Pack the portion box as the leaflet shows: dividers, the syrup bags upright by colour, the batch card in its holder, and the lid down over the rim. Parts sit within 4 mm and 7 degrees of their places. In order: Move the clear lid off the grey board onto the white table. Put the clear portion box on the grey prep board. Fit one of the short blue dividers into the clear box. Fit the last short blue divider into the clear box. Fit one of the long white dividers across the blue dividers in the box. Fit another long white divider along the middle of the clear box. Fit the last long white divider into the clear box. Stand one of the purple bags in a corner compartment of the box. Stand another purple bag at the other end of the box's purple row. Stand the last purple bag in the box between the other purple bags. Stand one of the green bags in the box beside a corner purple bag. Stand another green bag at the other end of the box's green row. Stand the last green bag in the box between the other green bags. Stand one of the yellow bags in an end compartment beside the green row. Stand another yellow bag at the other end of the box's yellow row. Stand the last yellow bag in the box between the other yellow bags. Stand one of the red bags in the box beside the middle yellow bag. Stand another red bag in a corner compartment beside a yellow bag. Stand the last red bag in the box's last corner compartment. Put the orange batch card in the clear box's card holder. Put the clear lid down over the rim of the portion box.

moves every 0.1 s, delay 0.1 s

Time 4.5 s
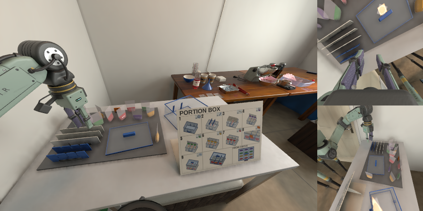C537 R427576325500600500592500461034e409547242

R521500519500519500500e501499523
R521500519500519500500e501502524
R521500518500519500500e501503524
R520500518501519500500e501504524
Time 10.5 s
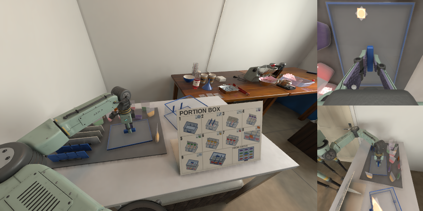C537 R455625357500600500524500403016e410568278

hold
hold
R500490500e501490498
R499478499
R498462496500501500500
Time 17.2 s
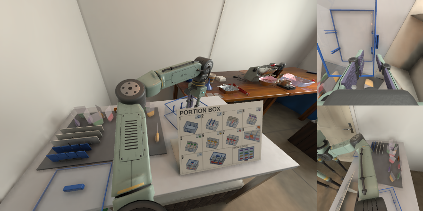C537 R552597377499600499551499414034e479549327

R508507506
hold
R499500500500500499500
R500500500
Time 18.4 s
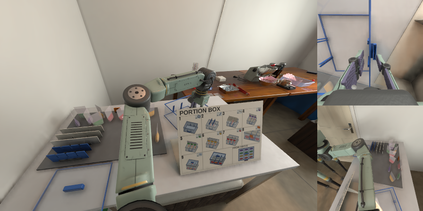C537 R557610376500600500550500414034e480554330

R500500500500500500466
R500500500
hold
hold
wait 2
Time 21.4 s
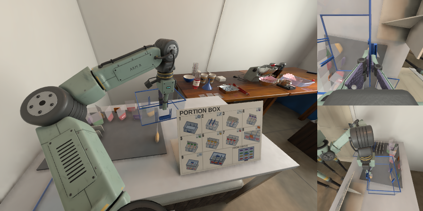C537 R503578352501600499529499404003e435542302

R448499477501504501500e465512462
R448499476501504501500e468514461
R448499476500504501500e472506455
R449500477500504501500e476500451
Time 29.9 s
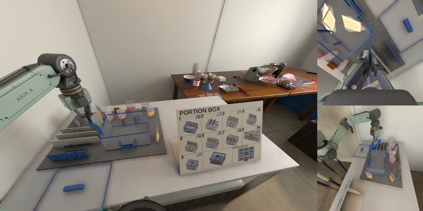C537 R421586338500600500445500417002e408549252

R552500520500518499500e506499532
R552500520500518499500e508498533
R552500520500519499500e510498535
R550500520500518500500e512498535
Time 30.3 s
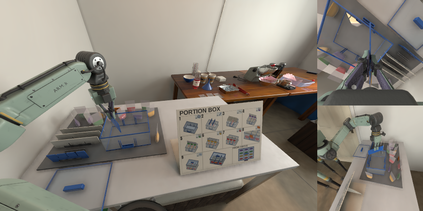C537 R444586346500600500424500435002e411548266

R546501519501516500500e513499534
R534505514501512499500e510502525
R520508508500507499500e505504514
R508506503500503499500
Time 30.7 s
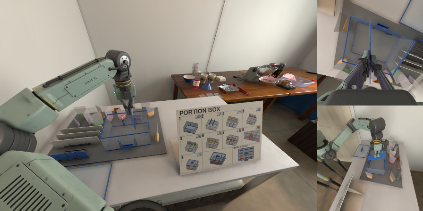C537 R462587354500600500411500454002e416548279

hold
hold
hold
hold
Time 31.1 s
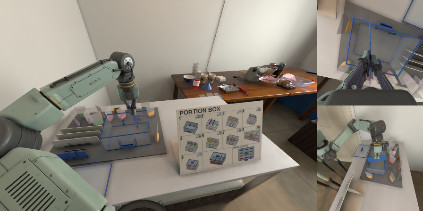C537 R465588355500600500410500456002e417548281

hold
R500509499
R499518498500502501500
R499519499500507501500
R500515500500513500500e496510500
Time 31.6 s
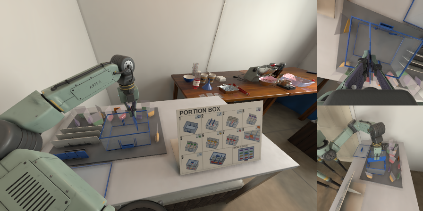C537 R464592354500600500410500457002e416550281

R501513500500517500500e497509501
R500514500500517500500e497510501
R500515500500512500500
R500516500500506500500
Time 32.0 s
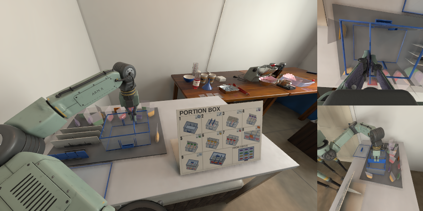C537 R464598354500600500402500478002e415555281

R500522500
R500530500e495514498
R500532500e495515498
R500530500e496514499
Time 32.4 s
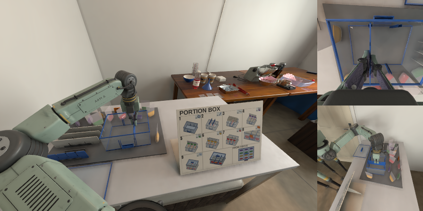C537 R465608354500600500401500483002e413560281

R500522500
R500514499
R499506500
R499502500
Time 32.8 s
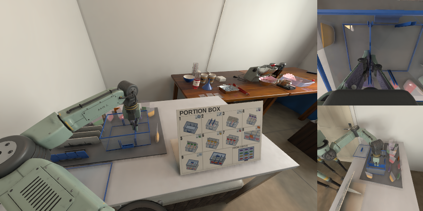C537 R465618354500600500401500483002e412565281

hold
hold
R500501500500500500510
hold
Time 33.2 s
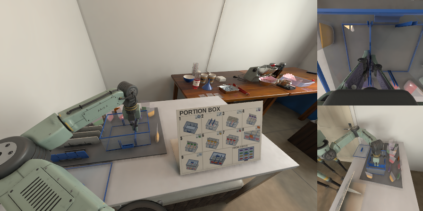C537 R464618354500600500401500483002e412566281

hold
hold
R500494500
R500484500
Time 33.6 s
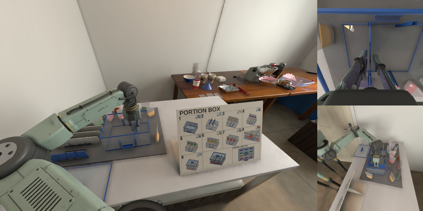C537 R464618354500600500401500483016e412566281

R500472500500496500500e503484499
R500462500500490500500e506476500
R496461498500485500504e505476496
R490467494500481500500e501481490
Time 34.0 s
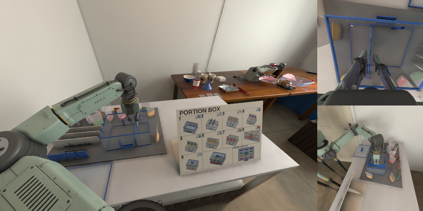C537 R464605354500600500403500474016e413560281

R480479489500480500500e496488481
R470491484500480500500e492493473
R464498481499480500500e490497468
R462500480499480500500e490499466
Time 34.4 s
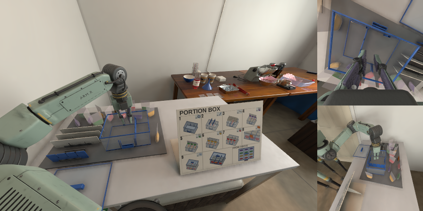C537 R454598349500600500415500447020e412554273

R462500480500481500500e491501466
R461500479500480500500e493500466
R461500479500480500500e495499467
R462500480500480500500e496501469
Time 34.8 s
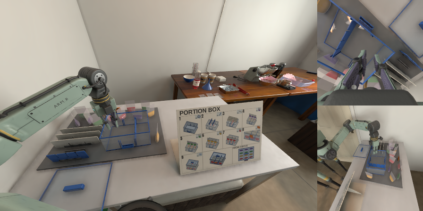C537 R438598340500600500434500425020e408554259

R461500479500480500500e498500470
R461500479499480500500e499499471
R461500479499480501500e500499474
R462500480500480501500e501499476
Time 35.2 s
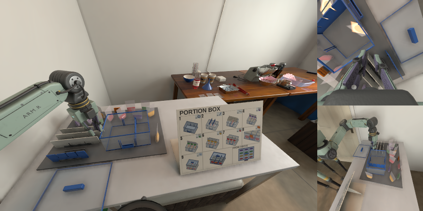C537 R422598332500600500459500409020e407554245

R461500480500480500500e501500476
R462500480500481500500e502500479
R462501479500480500500e502500480
R465503481500481501500e502501483
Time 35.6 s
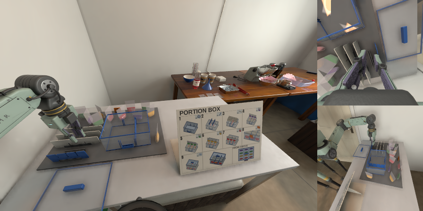C537 R405598323500600500487500401020e407554235

R468509483499482501500e501503486
R472520485499485500500e500508488
R479525490500490500500e499511490
R489526494e498512493
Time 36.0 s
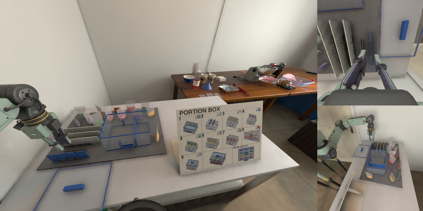C537 R392603316501600500511500401020e407556229

R496520498500499501500
hold
R500502500
hold
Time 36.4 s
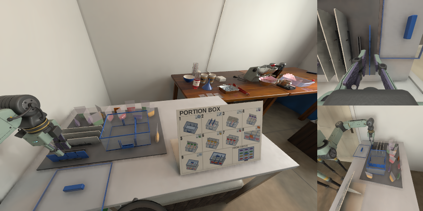C537 R390610315500600500513500401020e407560227

hold
R499508500
R499517500
R500521501
R500519501
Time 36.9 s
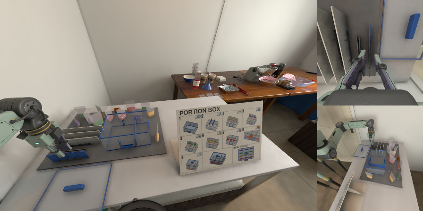C537 R390614315500600500513500401020e406562227

R500512500
hold
hold
R500499500501500500480
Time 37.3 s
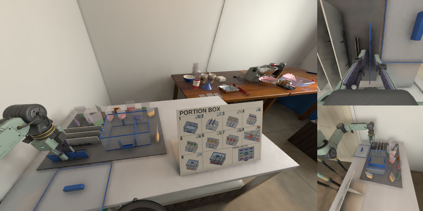C537 R390619315500600500513500401020e406565226

hold
R500500500500500500500
hold
hold
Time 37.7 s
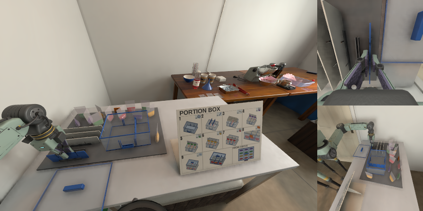C537 R390619315500600500513500401005e406565226

hold
hold
hold
R500491500e502491500
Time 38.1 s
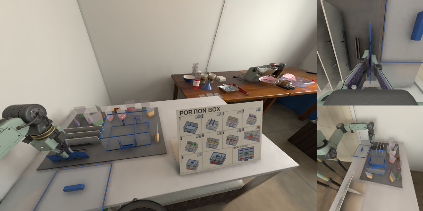C537 R390619315500600500513500401002e406565226

R500480500500501500500
R500466500500507500500
R500459500500513500500
R501455501500517500500e504480506
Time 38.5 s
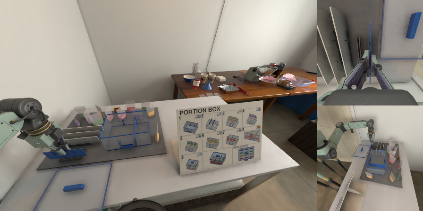C537 R390611315500600500509500400002e406561227

R503456502499519500500e504479508
R508462506499518500500e503484511
R514469510500519500500e502488513
R522478514500519500500e501491515
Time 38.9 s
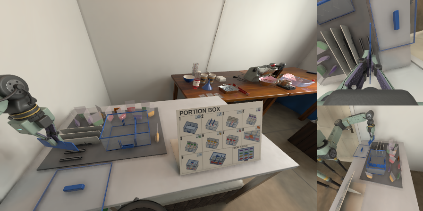C537 R392593316500600500484500401002e408553230

R529485518500519500500e500493517
R535493523500519500500e499497521
R538499525500518499500e498500524
R540500526500518499500e499499527
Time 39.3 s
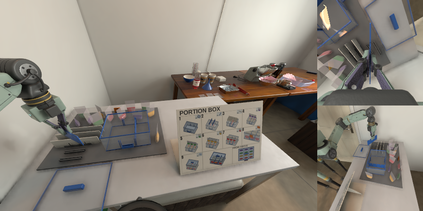C537 R403586324499600500457500410002e408550237

R540500526500519500500e500499528
R541500527500519500500e501499531
R541500527500519500500e502499532
R540500526500518500500e504498533
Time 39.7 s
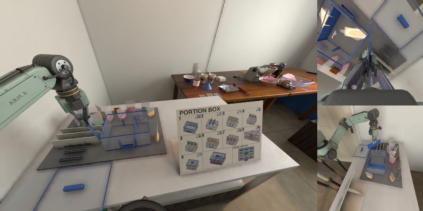C537 R420586335500600500434499425002e408550249

R540500526500518499500e505500533
R540500526500518499500e507499534
R537501525501517500500e507501532
R527505518501513500500e505503523
